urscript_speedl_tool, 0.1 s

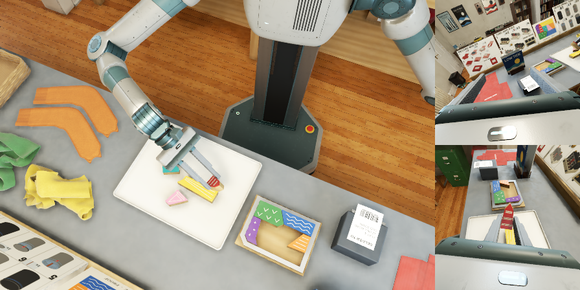R -62 989 358, 63 63 -46, -65 9 -75, 32. L 550 773 314, -57 33 -75, -74 19 65, 128. Base. Camera 1115, -4 90 43, 100 4 0

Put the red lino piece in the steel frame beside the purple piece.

speedl(in_tool([0.089, -0.004, 0.092, -0.13, -0.51, 0.83]), a=5) # right
rq_move(203) # right
speedl(in_tool([-0.003, -0.004, 0.001, 0.00, 0.00, 0.00]), a=5) # left
rq_move(0) # left
set_base([0.000, 0.000, 0.00])
